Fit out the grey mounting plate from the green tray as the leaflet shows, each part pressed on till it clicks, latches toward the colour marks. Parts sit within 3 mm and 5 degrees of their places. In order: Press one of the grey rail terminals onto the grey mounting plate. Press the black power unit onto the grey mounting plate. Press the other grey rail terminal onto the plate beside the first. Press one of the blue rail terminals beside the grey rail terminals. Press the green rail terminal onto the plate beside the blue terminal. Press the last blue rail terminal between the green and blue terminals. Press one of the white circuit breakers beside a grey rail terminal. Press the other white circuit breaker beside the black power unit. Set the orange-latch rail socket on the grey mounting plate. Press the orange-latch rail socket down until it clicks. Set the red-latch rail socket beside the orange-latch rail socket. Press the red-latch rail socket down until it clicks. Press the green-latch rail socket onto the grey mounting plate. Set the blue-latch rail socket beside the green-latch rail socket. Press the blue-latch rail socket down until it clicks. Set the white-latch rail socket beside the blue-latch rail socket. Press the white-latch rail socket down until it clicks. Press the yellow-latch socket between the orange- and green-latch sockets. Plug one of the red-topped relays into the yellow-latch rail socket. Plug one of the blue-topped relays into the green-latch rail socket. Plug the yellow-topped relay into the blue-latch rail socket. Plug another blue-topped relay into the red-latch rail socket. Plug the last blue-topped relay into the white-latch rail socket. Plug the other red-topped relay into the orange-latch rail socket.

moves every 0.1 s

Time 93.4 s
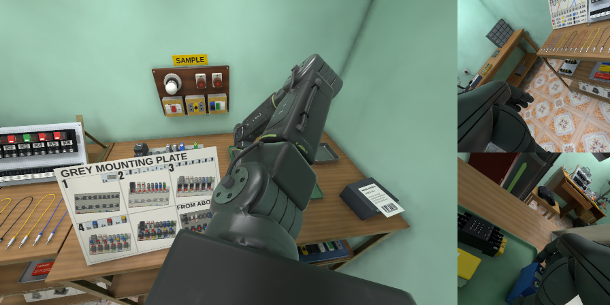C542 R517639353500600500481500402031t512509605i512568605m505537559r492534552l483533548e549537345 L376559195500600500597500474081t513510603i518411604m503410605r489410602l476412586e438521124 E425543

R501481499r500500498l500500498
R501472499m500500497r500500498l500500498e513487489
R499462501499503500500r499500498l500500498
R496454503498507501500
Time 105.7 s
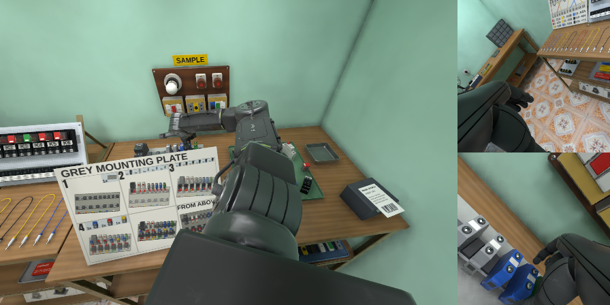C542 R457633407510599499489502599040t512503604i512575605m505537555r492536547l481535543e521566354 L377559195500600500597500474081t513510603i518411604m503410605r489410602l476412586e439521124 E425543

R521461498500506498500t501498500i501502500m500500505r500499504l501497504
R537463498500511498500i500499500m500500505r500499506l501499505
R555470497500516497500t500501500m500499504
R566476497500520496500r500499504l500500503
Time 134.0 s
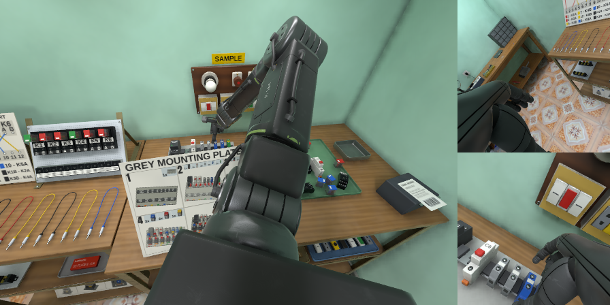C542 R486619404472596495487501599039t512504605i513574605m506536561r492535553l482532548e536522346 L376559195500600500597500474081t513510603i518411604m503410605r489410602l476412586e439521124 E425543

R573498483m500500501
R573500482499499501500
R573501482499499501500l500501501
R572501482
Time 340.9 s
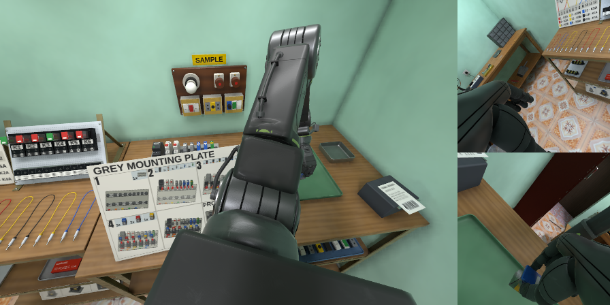C542 R572625359500600500527500404007t513526604i513554605m505537553r492534548l482534544e535522346 L376559195500600500597500474081t513510603i518411604m503410605r489410602l476412586e438522124 E425543

R448492545500471500500
R446495543500470501500
R444497540501470501500i503481493r499501499l500501499
R441498536501469501500
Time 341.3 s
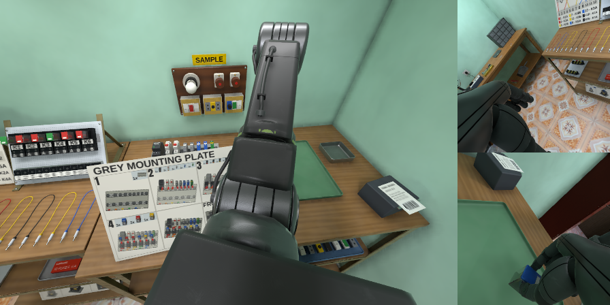C542 R554623373500600499557499418007t513526604i513554605m505538553r492534548l482534544e529521348 L376559195500600500597500474081t513510603i518411604m503410605r489410602l476412586e438521124 E425543

R439499531501469500500
R436499526501468500500
R434499520501468500500
R432499514501468501500
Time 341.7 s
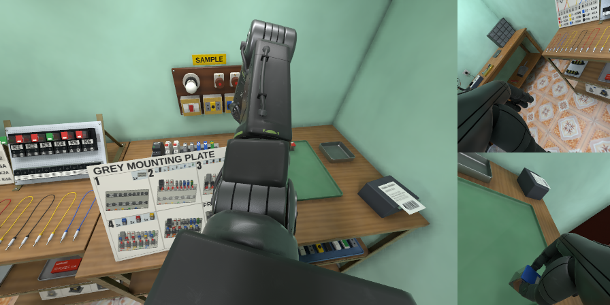C542 R534623383501600500582499443007t514526604i513554605m505538553r491535547l482535543e522522349 L376559195500600500597500474081t513510603i518411604m503410605r489410602l476412586e438522124 E425543

R431500508500468501500
R431500504500468501500
R431501499500469501500e470502502
R431501496501469501500e465500500
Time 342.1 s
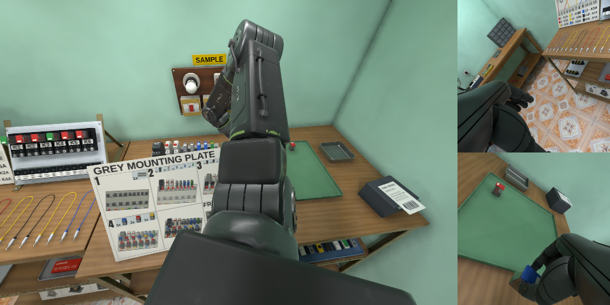C542 R512623386501600500597499475007t514526604i513554605m505538553r491535547l482535543e515523350 L376559195500600500597500474081t513510603i518411604m503410605r489410602l476412586e439522124 E425543

R434503492501471501500
R440504491500474501500
R453508492500479501500
R468511494500486501500
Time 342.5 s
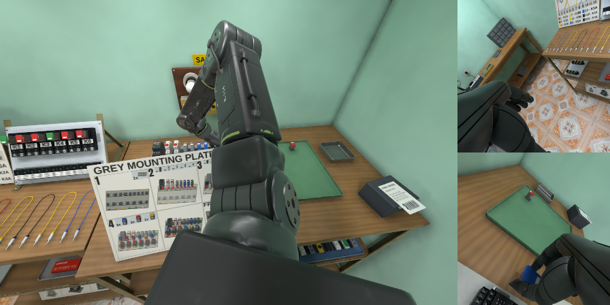C542 R492624384501600500600499505007t514526604i513554605m505538553r491535547l482535543e505524350 L376559195500600500597500474081t513510603i518411604m503410605r489410602l476412586e439521124 E425543

R482512496500492501500
R492508498500496501500
hold
hold
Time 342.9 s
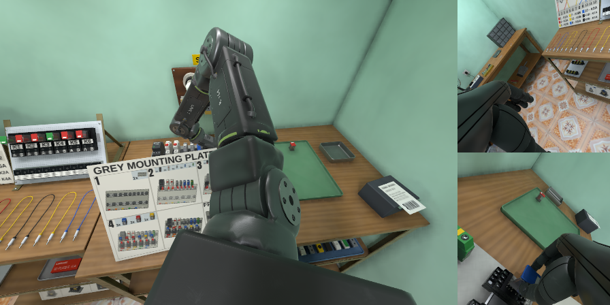C542 R487628383500600501599500512007t514526604i513554605m505538553r491535547l482535543e502526351 L376559195500600500597500474081t513510603i518411604m503410605r489410602l476412586e439521124 E425543

hold
R501500499499499500500
R500501500499497500500
R499502501
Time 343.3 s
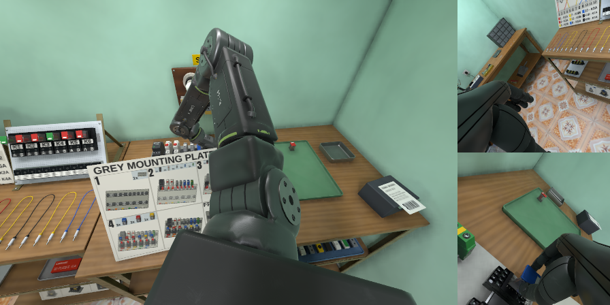C542 R487628383500600500599500514007t514526604i513554605m505538553r491535547l482535543e502527351 L376559195500600500597500474081t513510603i518411604m503410605r489410602l476412586e439521124 E425543

R499502501499497500500
R500502500
hold
hold
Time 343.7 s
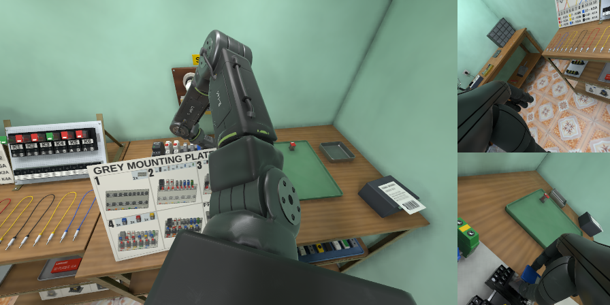C542 R487629383500600499599500516007t514526604i513554605m505538553r491535547l482535543e502527351 L376559195500600500597500474081t513510603i518411604m503410605r489410602l476412586e439521124 E425543

R501499499
Rt500519493r500501499
hold
hold
R501499499500500499500
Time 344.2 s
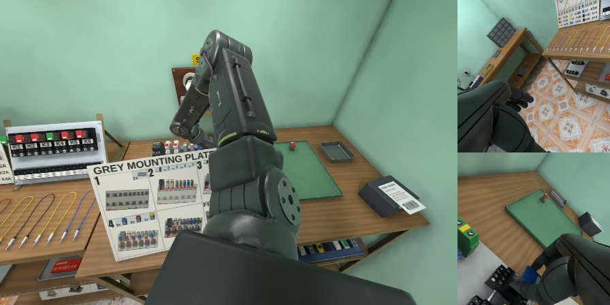C542 R487629383500600499599500516007t513526604i513554605m505538553r491536547l482535543e502527351 L376559195500600500597500474081t513510603i518411604m503410605r489410602l476412586e439521124 E425543

R502500499
R502501499
R501502499
R501503499
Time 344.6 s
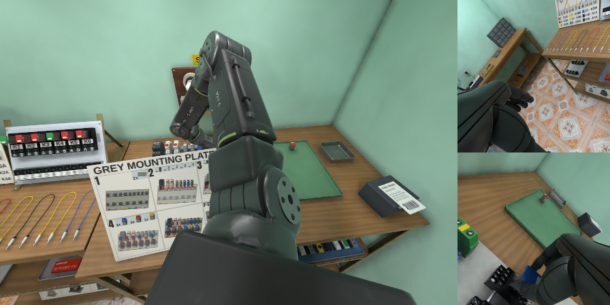C542 R487629383501600499599499516007t512526604i513554605m505538553r491536547l482535543e501528351 L376559195500600500597500474081t513510603i518411604m503410605r489410602l476412586e439521124 E425543

hold
hold
hold
hold
R501498499500501500500
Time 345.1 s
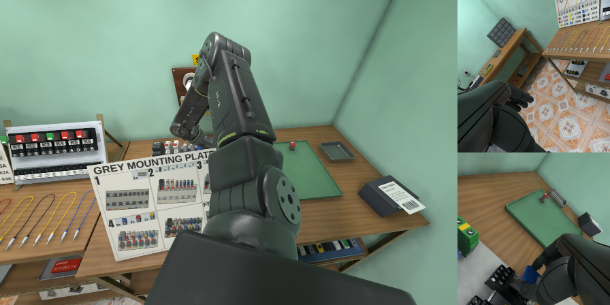C542 R487630384501600499599499516007t512526604i513554605m505538553r491536547l482535543e501528351 L376559195500600500597500474081t513510603i518411604m503410605r489410602l476412586e439522124 E425543

R501496499500502500500t503519493
R500496500500504499500e496499499
R500497500500505499500e491498498
R500499500
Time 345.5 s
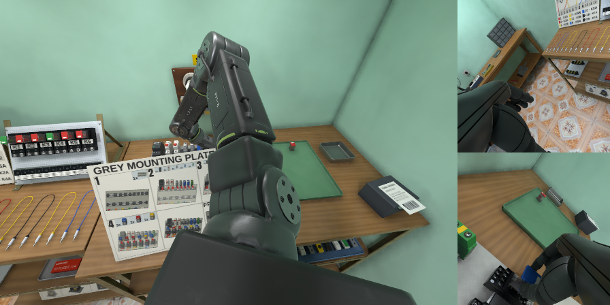C542 R487629383502600499599498512007t513526604i513554605m505538553r491536547l482535543e500528351 L376559195500600500597500474081t513510603i518411604m503410605r489410602l476412586e439522124 E425543

R500501500e488498497
R501502499
R501503499
R501502499
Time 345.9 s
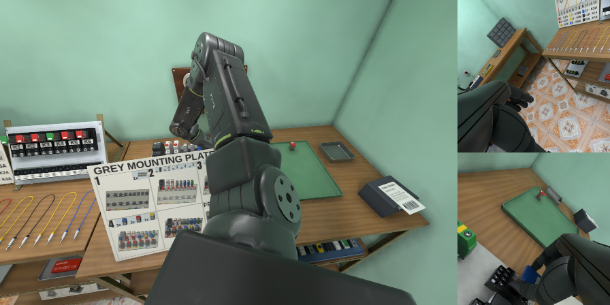C542 R487630384502600499599498511007t513526604i513554605m505538553r491536547l482535543e497528351 L376560195500600500597500474081t513510603i518411604m503410605r489410602l476412586e439522124 E425543

hold
hold
hold
R501500499t502522491i504477490
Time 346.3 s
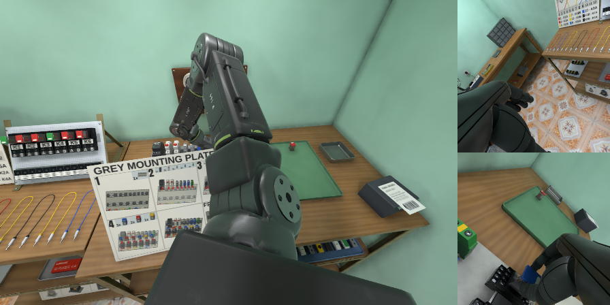C542 R487630384502600499599498511007t513526604i513554605m505538553r491536547l482535543e497528351 L376559195500600500597500474081t513510603i518411604m503410605r489410602l476412586e439522124 E425543

R501502499t503525490i505475489
R501504499t503525489i504474488
R501506500
R501508500
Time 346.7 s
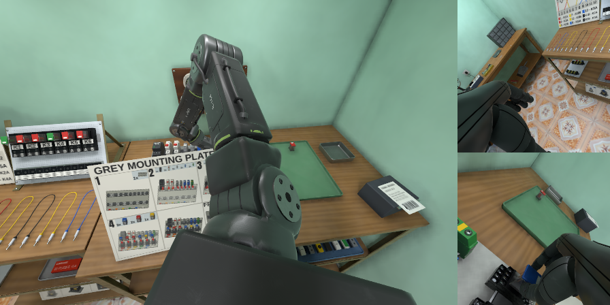C542 R487631384502600499599498511007t513527604i513554605m505538553r491536547l482535543e497529351 L376560195500600500597500474081t513510603i518411604m503410605r489410602l476412586e439522124 E425543

R501510500
R501512500
R501514500
R501501501
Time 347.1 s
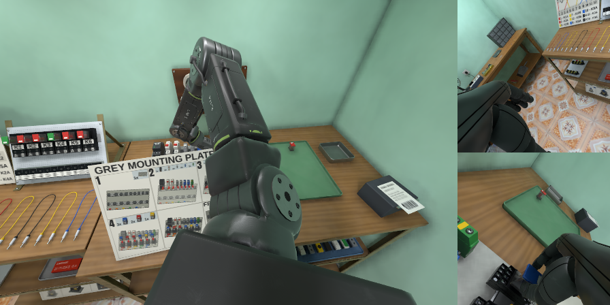C542 R486632385502600499599498511007t513527603i513554605m505538553r491536547l482535543e496530352 L376560195500600500597500474081t513510603i518411604m503410605r489410602l476412586e439522125 E425543

hold
L501499503
hold
hold
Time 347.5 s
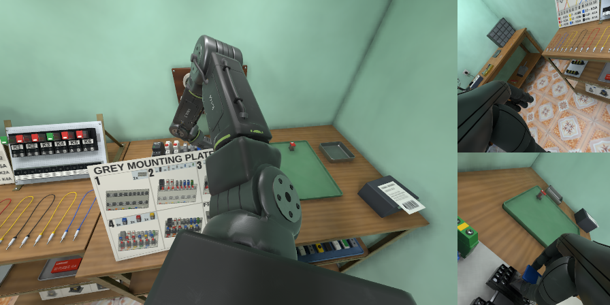C542 R487631384502600499599498511007t512526603i513554605m505538553r491536547l482535543e497529351 L376560195500600500597500474081t513510603i518411604m503410605r489410602l476412586e439522124 E425543

R501502500
Rt503522491i504478491
R502501499t501509497i501490497
Rt500499500i500501500
R501500499t500499500
R501498499t500499500i500502500
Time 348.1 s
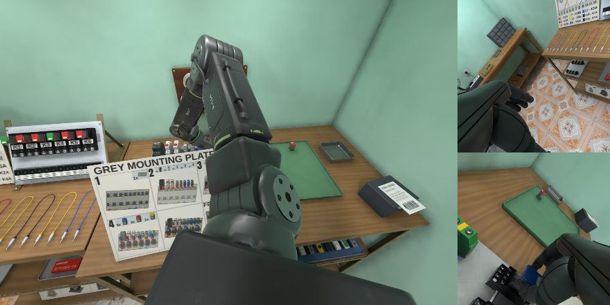C542 R487631384502600499599498511009t513525604i513555605m505538553r491536547l482535543e497529351 L376560195500600500597500474081t513510603i518411604m503410605r489410602l476412586e439522124 E425543

R501493499t500499500i500502500
R502487499t500496500i500504500r500500501
R505480500t500492500i500506500m500499504l500498502
R510475502i500504500m500500505r500498505l500498504
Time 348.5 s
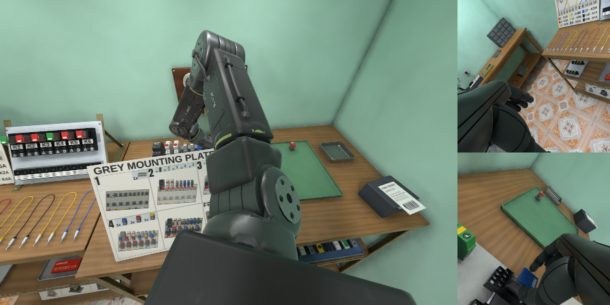C542 R487628383502600499599498511016t512520604i513560605m505537553r492536547l482534543e498526350 L376559195500600500597500474081t513510603i518411604m503410605r489410602l476412586e439522124 E425543

R523477507t500496501m500501506r500499503l500499503
R538483511m500500505r500499505l500500502
R553490516i500501500m500499504l500500501
R563494518501501500500m500499503r500499504l500500501
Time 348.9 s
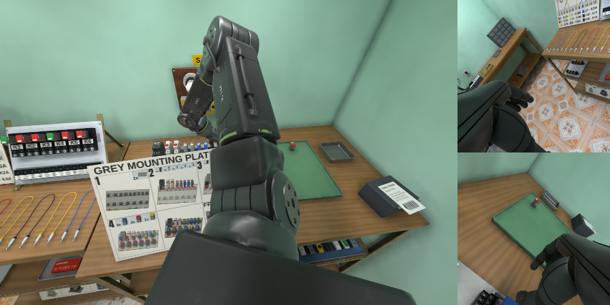C542 R497622387501600499599499511021t512516605i513562605m505537560r492534553l482533547e506521349 L376560195500600500597500474081t513510603i518411604m503410605r489410602l476412586e439522124 E425543

R567496519r500500502l501500501
R569497520501500500500r500500502l501500501
R569498520l500500501
R570499520l500500501
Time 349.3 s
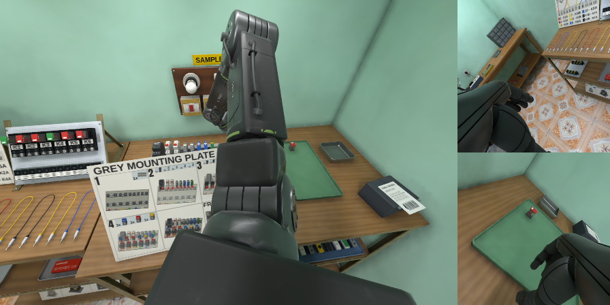C542 R518621393501600499599499511021t512516605i513563605m505536562r492534555l482533548e514519348 L376560195500600500597500474081t513510603i518411604m503410605r489410602l476412586e439522124 E425543

R570499520l500500501
R570499521501500500500l500500501
R570499521l500500501
R570500521
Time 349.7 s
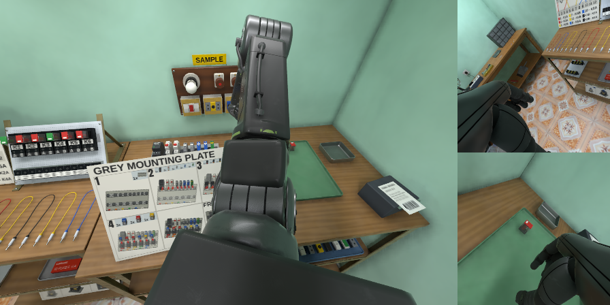C542 R540621400500600499599500511021t512516605i513563605m505536562r492534556l482533549e522520348 L376560195500600500597500474081t513510603i518411604m503410605r489410602l476412586e439522124 E425543

R570501521l501500501
R569502521
R569504520
R568507520501500500500
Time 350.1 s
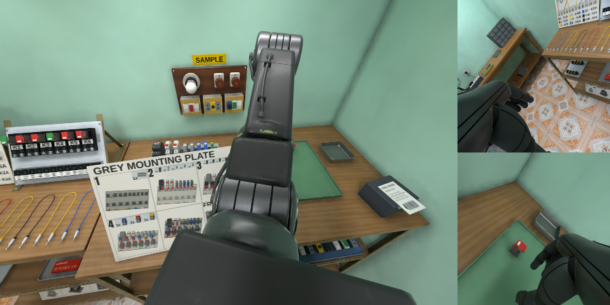C542 R559622406500600499599500510021t512516605i513563605m505536562r492534556l482533550e529527350 L376560195500600500597500474081t513510603i518411604m503410605r489410602l476412586e438522124 E425543

R563512518
R554517516
R538521512
R523523508
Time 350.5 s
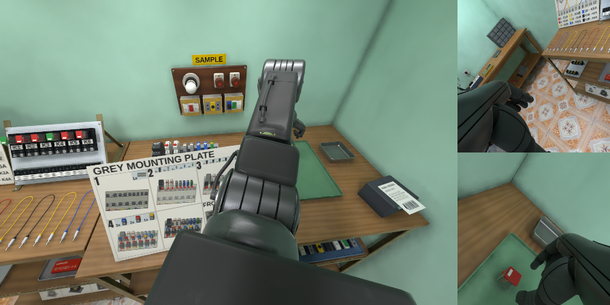C542 R580627412499600499599501510021t512516605i513563605m505536562r492534556l482533550e535540351 L376559195500600500597500474081t513510603i518411604m503410605r489410602l476412586e438522124 E425543

R511518504
hold
hold
R501500499
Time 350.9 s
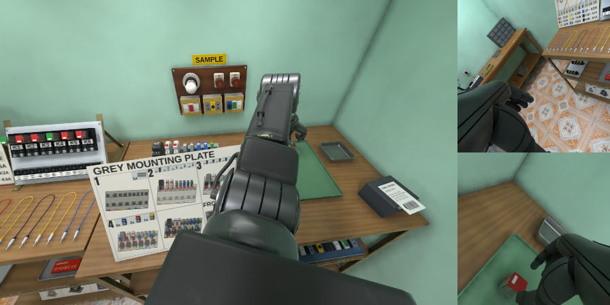C542 R582632413500600500599500510021t512516605i513563605m505536562r492534556l482533550e535546352 L376560195500600500597500474081t513510603i518411604m503410605r489410602l476412586e438522124 E425543

hold
hold
R500505499
R499510499
R499515499
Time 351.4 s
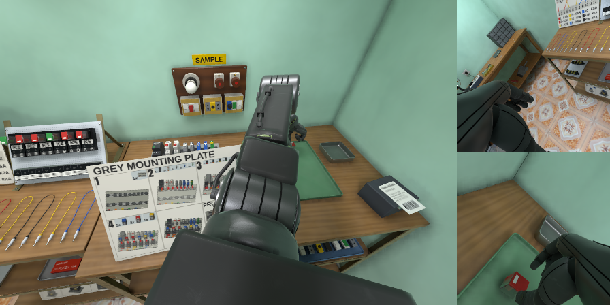C542 R582633413500600500599500510021t512516605i513563605m505536562r492534556l482533550e535547352 L376560195500600500597500474081t513510603i518411604m503410605r489410602l476412586e438522124 E425543

R500516499
R501515499
R501512499
R501507499
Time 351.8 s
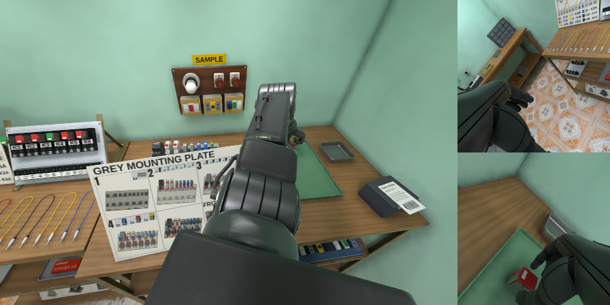C542 R582639413500600500599500510021t512516605i513563605m505536562r492534556l482533550e534552352 L376560195500600500597500474081t513510603i518411604m503410605r489410602l476412586e438522124 E425543

hold
hold
hold
Rt500504500i500498501
Rt500506500i500496501
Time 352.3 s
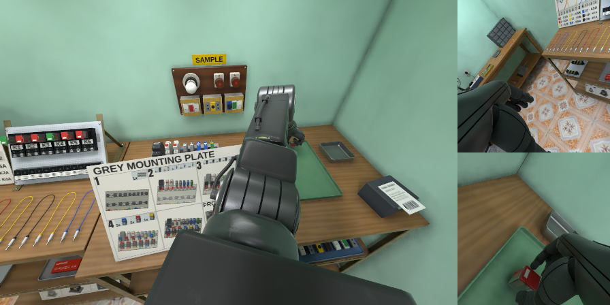C542 R582640413500600500599500510020t512517605i513563605m505536562r492534556l482533550e534553353 L376560195500600500597500474081t513510603i518411604m503410605r489410602l476412586e438522124 E425543

Ri500496500
Rt500505500i500493500
Rt500505500i500493500
Ri500494500
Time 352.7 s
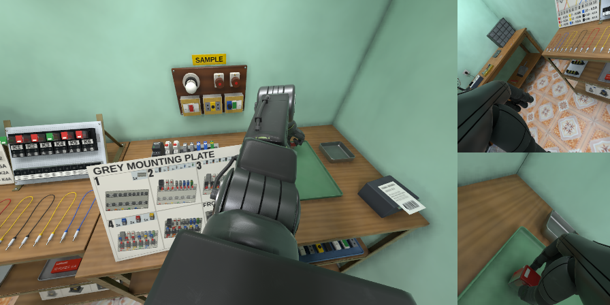C542 R582640413500600500599500510012t513523605i513557606m505536562r492534556l482533550e534553353 L376560195500600500597500474081t513510603i518411604m503410605r489410602l476412586e438522124 E425543

Rt500501500i500495500
Rt500508497i501491497r500500499
Rt502516494i503484494m500500498r500500497l500500498
Rt503523491i504480491m500500497
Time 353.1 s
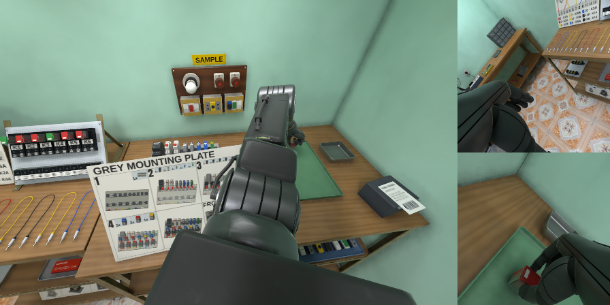C542 R582640413500600500599500510008t512524604i513553605m505537562r492534555l482533550e534553353 L376560195500600500597500474081t513510603i518411604m503410605r489410602l476412586e438522124 E425543

Rt502522492
R500493499m500500497r500500498l501500498
R500486499m500500497r500500498
R500475499t504520493r500500498l500500498
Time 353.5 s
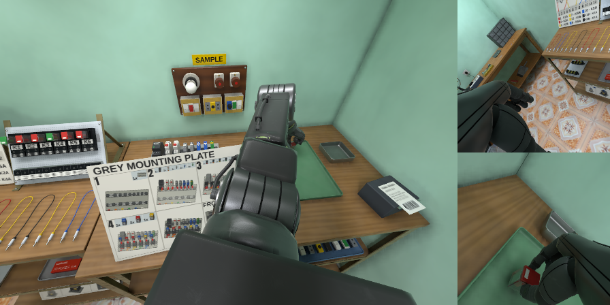C542 R582638413500600500599500510007t511525604i515553605m505537558r492534552l483533547e534552352 L376560195500600500597500474081t513510603i518411604m503410605r489410602l476412586e438522124 E425543

R499465498m500500497r500500498l500500498
R495454495501503500500
R489448491500507500500t505521493m500500498r500500498l500500498
R476449483500516500500
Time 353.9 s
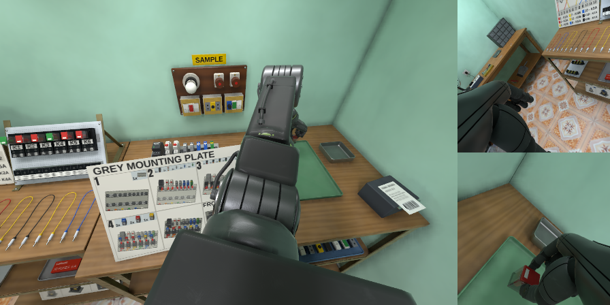C542 R581626412500600501600500508007t512525604i515553605m505537555r492534550l482533545e535539351 L376559195500600500597500474081t513510603i518411604m503410605r489410602l476412586e438522124 E425543

R463455475500523501500m500501498r500501498l500501499
R450468468500530501500
R443481464499535501500
R439492463499538501500
